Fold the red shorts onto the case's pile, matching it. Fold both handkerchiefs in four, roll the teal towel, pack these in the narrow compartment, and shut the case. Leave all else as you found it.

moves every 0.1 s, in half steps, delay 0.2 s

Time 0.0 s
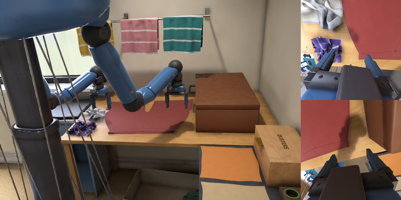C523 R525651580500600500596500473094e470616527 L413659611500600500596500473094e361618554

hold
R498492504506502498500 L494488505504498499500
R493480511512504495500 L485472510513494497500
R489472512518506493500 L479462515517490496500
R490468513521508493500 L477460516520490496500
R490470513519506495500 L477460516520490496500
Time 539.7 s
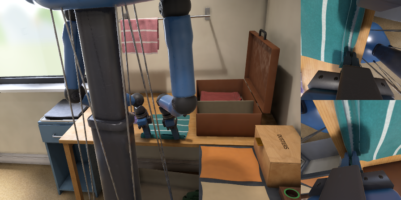C523 R523686558526597500516496599011e527603485 L483686564519598501485504401005e403603534

R499484506490498500500 L500484503491500502507
R501486507484500503500 L501486507484500503500
R502488512480500504500 L502488512481500503500
R503490510477500504500 L503488513480500504500
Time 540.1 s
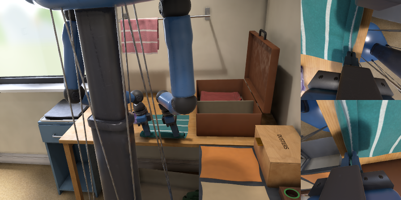C523 R522682559525597494515502599011e525604488 L483682565519598495485497401003e404603533

R502490512477500504500 L502490512477500504500
R503490513477500504500 L502490512475500505500
R502490514477500504500 L503492513478500505500
R502494514477500504500 L503494516478500505500
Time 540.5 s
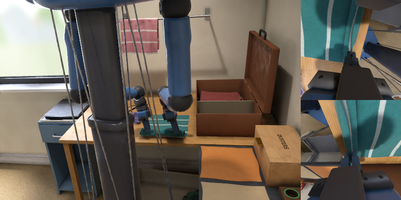C523 R523680561523595477515520597011e522605498 L483680568516596478485480403003e412604535

R503496516477500504500 L503496516475500505500
R504496517477500504500 L503496516475500505500
R504496517477500504500 L501498517477500504500
R503498516478500502500 L501498517480500504500
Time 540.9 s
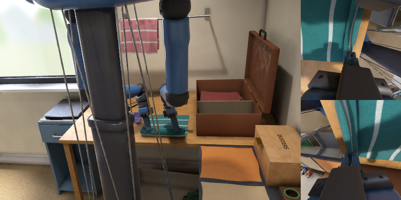C523 R523679565520590461514537592011e521604511 L484679571513591461486463408003e420605541

R501500517481500503500 L503500516483500504500
R503502516484500503500 L503502516484502503500
R503504516487500503500 L503502516487500503500
R503504516488500502500 L504504517488500502500
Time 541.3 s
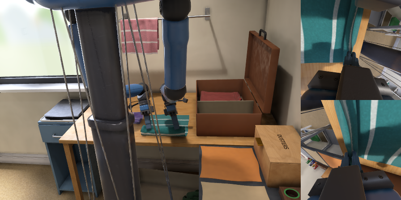C523 R524679569518583447513552585011e520602525 L485679575511584447486448415003e428604549

R504504517490500500500 L503506519488500502500
R504506517491500502500 L501506517491500502500
R501510517493500501500 L503508516493500501500
R501512517493500501500 L503512516493500501500
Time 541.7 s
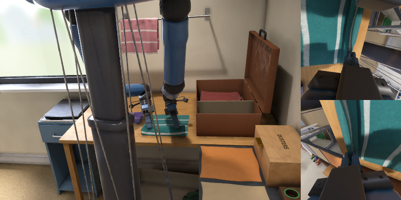C523 R525680572517579441513558581011e520599535 L485680579510580441487442419003e433603556

R503514516 L503514516496500501500
R503512516496500501500 L503514516497500503500
R502508509 L500508510
hold
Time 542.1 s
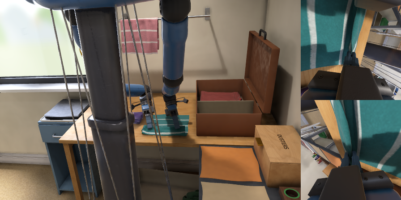C523 R525683576517576437512562578011e519594546 L486683582509578438488439422003e437601563

hold
hold
hold
L500500500499500498500
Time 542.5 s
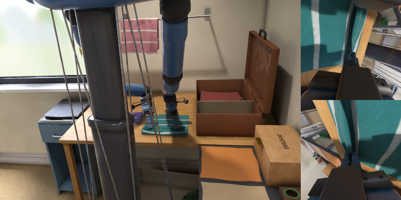C523 R525684576517576437512562578011e519593548 L486684583509578438488439422003e438601563

R500500500503500500500 L500500500
R499496496507500499500 L501496494506500501500
R497492487512500498500 L498490488512500498500
R497490481514500498500 L496488483515500496500
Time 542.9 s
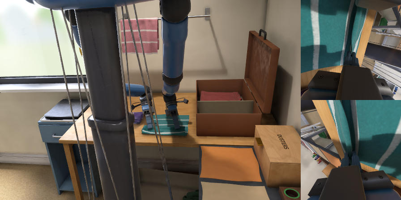C523 R525683576517577439512560579011e519595544 L486684583509578439488440421003e437601562

R497488481516500497500 L496488483516500497500
R497490484516500497500 L497490484514500498500
R499492483515500496500 L497492484513500497500
R497496481516500497500 L499496483516500497500
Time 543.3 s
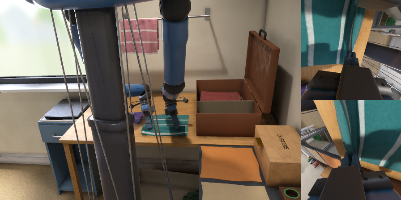C523 R525681572518584449513550586011e520601529 L485681579511585448487450415003e430604552

R496498480516500497500 L497498481516500497500
R496498477516500497500 L495498478517500496500
R496498477516500497500 L495500475517500496500
R496502480516500497500 L496502477516500497500
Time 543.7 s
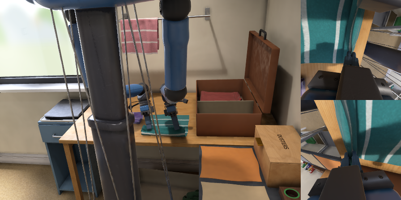C523 R524680567520590461514537592011e520604516 L484680574513591461485463408003e423605544

R497504481512500498500 L496504480512500498500
R497508484 L497508484
R498512486 L498510488
L498508494
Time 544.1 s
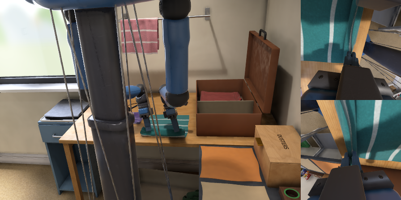C523 R523681564521592467515530594011e521605507 L484681570514593467485469406003e418605539

R500502497
hold
hold
hold
R500500503488500502500 L500498503488500502500
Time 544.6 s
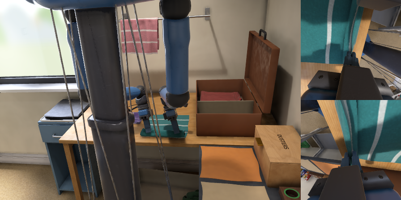C523 R523682563521592467515530594011e521605506 L484682570514593467485469406003e418605538

R501500507480500504500 L501498507480500504500
R502498512477502504500 L503498510477500504500
R502500512475500505500 L503498510475500505500
R502500509475500505500 L500498510477500506500
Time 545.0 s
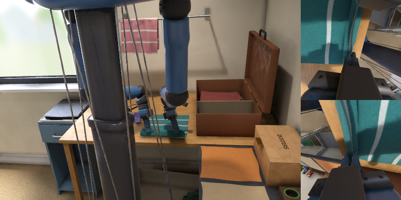C523 R523682563519589458514540591011e520604515 L484682570513590458486460410003e423605543

R501498507477500504500 L500498510478500505500
R502496509478500502500 L502498509480500504500
R502498512481500503500 L502498509480500504500
R500500513484500503500 L500500510484500503500
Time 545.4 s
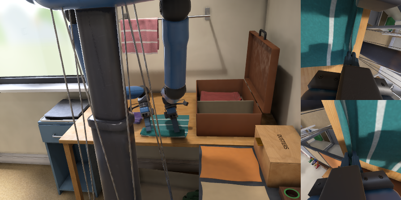C523 R524682565517580442513556582011e520601529 L484682573510581443487444418003e430604552

R502502512488500502500 L502502512488500502500
R503502513491500502500 L502502514491500502500
R503502513493500501500 L502502514494500502500
R502504514 L503504513
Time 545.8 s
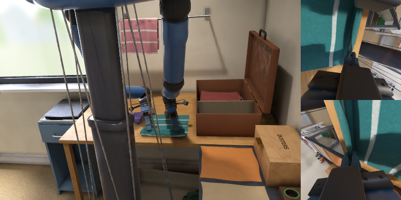C523 R524682568516573434512565575011e519597540 L485682575509574434488435425003e435602559

R502504514498500501500 L502504514498500501500
R502504514500500500500 L503504516500500500500
R503506516504500499500 L502506514502500499500
R503508516 L503508516504500499500
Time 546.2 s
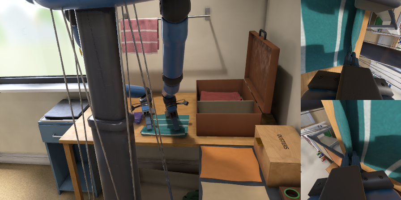C523 R524683571515571432512568573011e519592549 L485683578508573432489433427003e438601564

R503506513504500499500 L503506513507500499500
R502502509504500499500 L501504507
R501502502503500500500
hold
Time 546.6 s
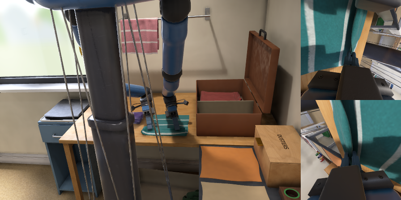C523 R525684575516573434512565575011e519591552 L486684581509575434488435425003e439600565

hold
R499498506504500499505 L501498504504500499514
R499496508509500498510 L501496507509500498518
R501494507509500498500 L501496507
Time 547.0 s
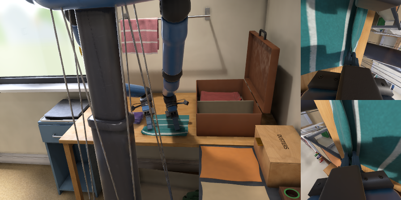C523 R525685575515574435512564576011e519591550 L486685582509575435488436424003e438600564

R501496504506500498514 L501496504504500499523
R501496504504500499500 L502496506504500499500
R502496506504500499500 L501496507506500498508
R502496512507500499500 L503494513509500498500
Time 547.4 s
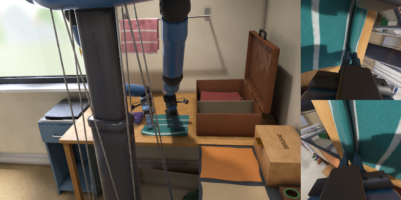C523 R525684576517577439513560579025e519594545 L486684583510578439488440421025e437601563

R503494519512500498500 L501494517512500498500
R504492520513500497500 L504492520514500498500
R503490519513500497504 L503490519514500498500
R502482512516498497500 L502482512516502497503
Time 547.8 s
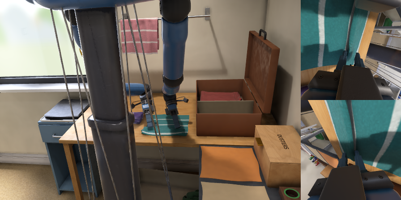C523 R526682580518582445514553584025e520596542 L487682587511583446487447416027e436602560

R501472504519498497500 L501472504516500497500
R500468500519500497500 L500466500516500497500
R499468496517500496500 L499468496519500497500
R498476486520500496500 L498478486520500496500
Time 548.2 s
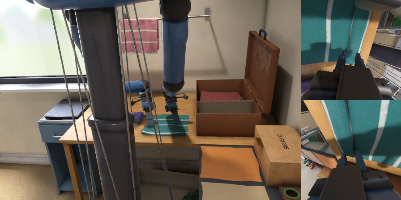C523 R526678582519587455514543589029e520600531 L487678589512588455486456411030e431603554

R495486473523500496504 L497486474523500496504
R495490465523500496500 L494490468525500495500
R495490465523500496500 L493490467525500495500
R494498468525500495500 L495498465525500495500
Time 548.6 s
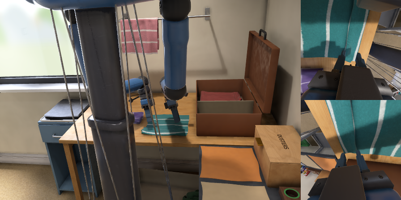C523 R525673577522594472515525596033e520604515 L486673584515595473485475404034e423605543

R494506468525500495500 L496506467525500495500
R494510468525500495500 L494508468523500496500
R496508470523500496503 L494508471522500495503
R497504481514500498500 L497504481513500497500
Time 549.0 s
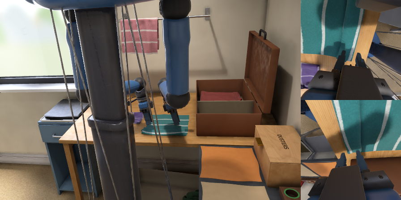C523 R524673571525596488516508598033e523605498 L485673577517598489484491402034e412604534

L499502493504500499500
hold
hold
hold
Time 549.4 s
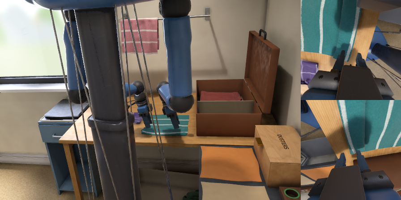C523 R524674567526597497516499599036e524604492 L485674574519598497484500401037e408603533

hold
hold
hold
hold
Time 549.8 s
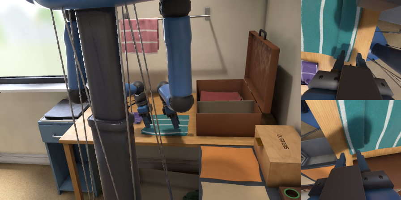C523 R524674568526597496516500599036e524604492 L485674574519598497484500401037e408603533

R501506507500500500511 L501504507500500500511
R503510513500500500522 L502508512500500500522
R504510515 L502510514
R503510513500500500524 L502512514500500500530
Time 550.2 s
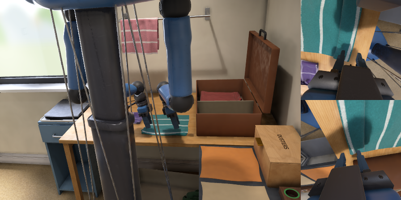C523 R524675568526597496516500599039e523604494 L485675575519598497484500401037e409604533

R502510514 L503510513
R502512514500500500512 L503510513500500500512
R502510514 L502510514
R502512512 L502512514
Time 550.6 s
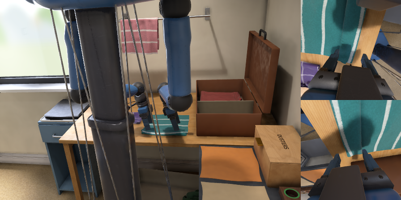C523 R525678572526597496515500599082e523605497 L485678579519598497484500401081e411604534

R501516507 L502516509
R500522503 L500522503
R500524500 L499524498
R500524500 L500524500
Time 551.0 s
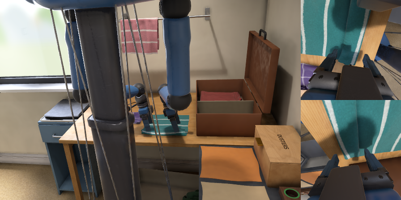C523 R525681574526597496516500599082e522605499 L486681581519598497484500401081e413604535

R500524500 L500524500
R500522500500500500497 L500522500501500502497
R501514494 L499514496
R498504488 L498504488
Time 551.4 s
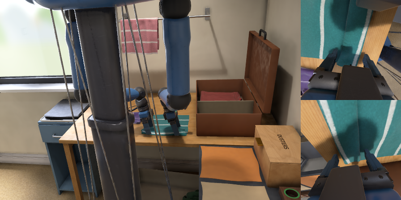C523 R525686574526597496516500599082e522605501 L485686580519598497484500401081e414604536

R496500485 L497500484500500500497
R497498484500500500497 L497498484
R498500486 L498500486500500500497
R497500487500500500497 L498500486
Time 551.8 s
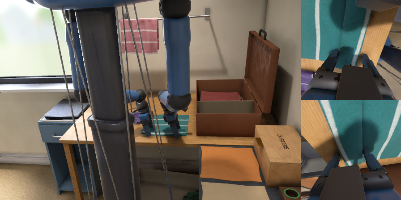C523 R524688571526597496516500599076e522605499 L485687578518598497484500401076e412604535

R497500487 L497500487499500498497
R498500486498500501497 L497500487
R498500486 L497500487500500500497
R498500488500500500497 L497500487
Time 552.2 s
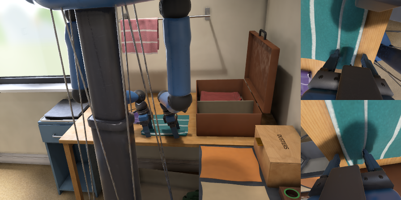C523 R524688568525597496516500599070e523605496 L485688575519598497484500401070e411604535

R498500488 L498500486500500500497
R497498487500500500497 L500498487
R497498487 L498498488500500500497
R498500488500500500497 L498500488
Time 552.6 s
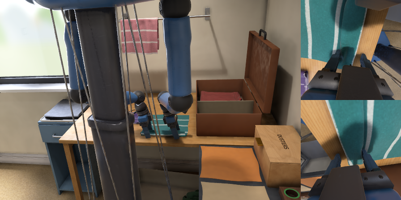C523 R524688565525597496516500599064e524604494 L484687572519598497484500401064e409604534

L498500491500500500497
R500500497500500500497
L500500500500500500497
R500500500500500500497
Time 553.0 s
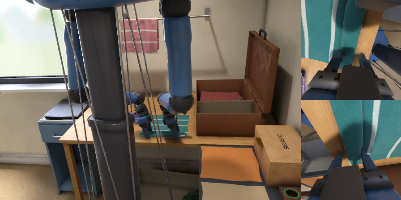C523 R523688564525597496515500599058e524604492 L484687570519598497484500401058e408603534

R500500500
hold
hold
R500492500 L501494502
R500486503500500500505 L501486504500500500505
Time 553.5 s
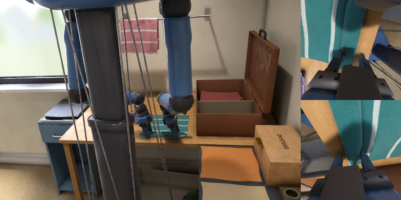C523 R523688564525597496515500599055e524604492 L484687570519598497484500401055e408604534

R501484504 L501484504
R501484504500502500497 L500486503499500498497
R500486500 L500486500
R500486497500500500497 L500486497500500500497
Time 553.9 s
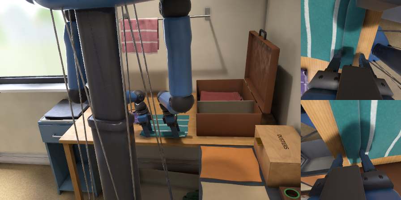C523 R523685564525597496516500599058e524604492 L484685571519598497484500401058e407603533

R499486496499500498497 L499486496500500500497
R499486496500500500497 L499488496500500500497
L499492496
R499500496502500499500
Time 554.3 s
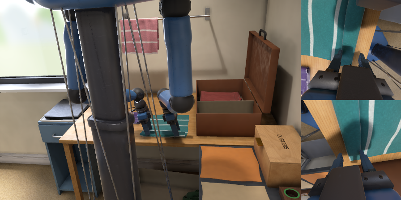C523 R523682564526597496516500599052e524604490 L484682570519598497484500401052e406603533

R500502497502500499497 L500502497503500500497
R500502497 L500502497
R497500497502500499497 L499502496500500500497
R497502497 L500502497502500499500
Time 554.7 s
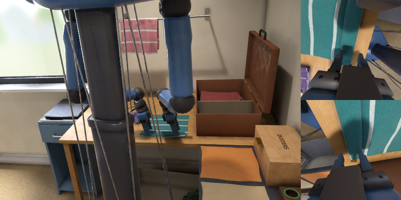C523 R523682563526597497516499599047e525604490 L484682570519598498484501401046e405603533

R500508497503500500497 L499508498503500500497
R502516499 L500516500503500500500
R500520500503500500497 L500518500502500499497
R498518501 L500516500502500499500
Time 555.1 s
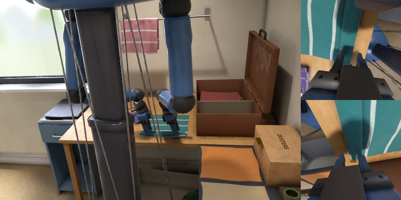C523 R523683562526596498516498599041e525604489 L484683569519598499484502401040e405603533

R500510500500500500497 L500510500500500500497
R500502500
R500500500500500500497 L500500500500500500497
hold
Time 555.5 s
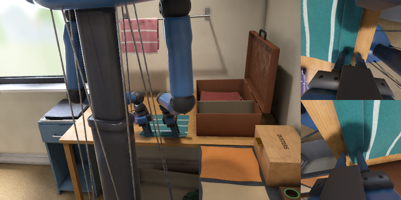C523 R523686563526596499516497599035e525604489 L484686569520598500484503401034e406603533

R500500500500500500497 L500500500500500500497
L500500500
R502500499
R502502499 L500502500
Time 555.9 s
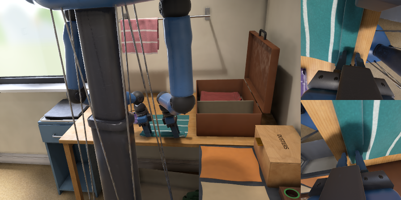C523 R523686563526597499516497599029e525604489 L484686569520598500484503401028e406603533

hold
hold
R500502500 L500502500
hold
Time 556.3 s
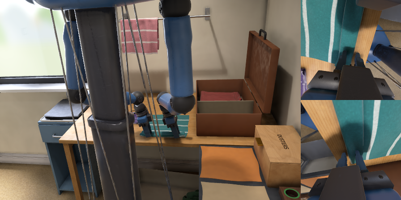C523 R523686562526597499516497599029e525604489 L484686569520598500484503401028e406603533

hold
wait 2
L502500499
R500502500 L502502499
hold
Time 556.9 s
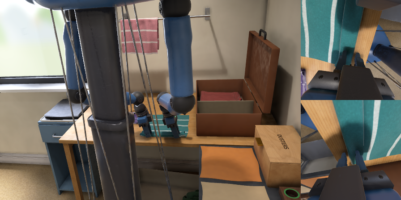C523 R523687562526596499516497599029e525604489 L484687569520598500484503401028e406603533

R502502499
L500500500
L500502500
hold
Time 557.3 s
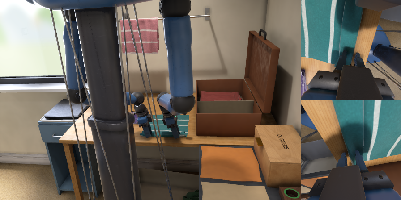C523 R523687562526597499516497599029e525604489 L484687569520598500484503401028e406603533

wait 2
R501502502
L500502500
hold
R500502500
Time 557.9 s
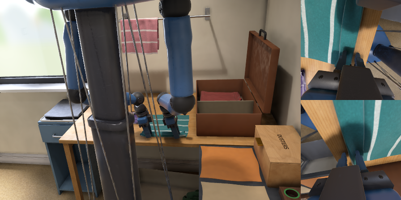C523 R524687562526597499516497599029e525604490 L484687569520598500484503401028e406603534

hold
L500502500
hold
hold
hold
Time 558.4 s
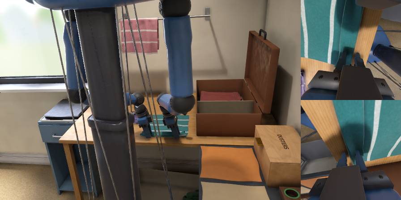C523 R524688562526597499516497599029e525604490 L484688569520598500484503401028e406603534

R502502499500500500497 L500502500500500500497
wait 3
R500502500500500500497 L500500500500500500497
hold
R500502500500500500497 L502502499500500500497
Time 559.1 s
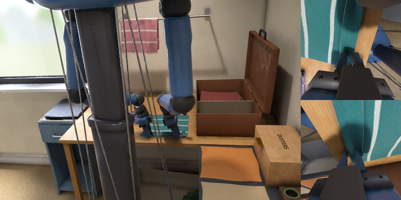C523 R524688563526597499516496599023e525604489 L484688569520598500484503401022e406603534

hold
R502502499499500498497 L500502500500500500497
hold
R500502497498500501497
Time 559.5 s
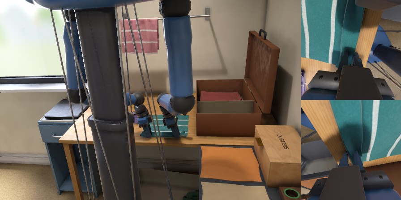C523 R524688563527596500516496599018e525604490 L484688569520598501484504401017e406603534

hold
R502504499
hold
R502504499499500498497 L500502500500500500497
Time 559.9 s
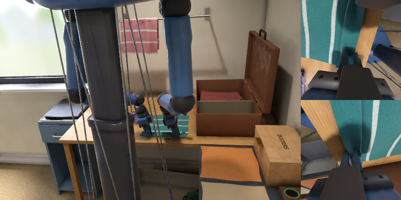C523 R524688563526597499516496599015e525604489 L484688569520598500484504401017e406603534

hold
hold
hold
R502502499 L500502500500500500497
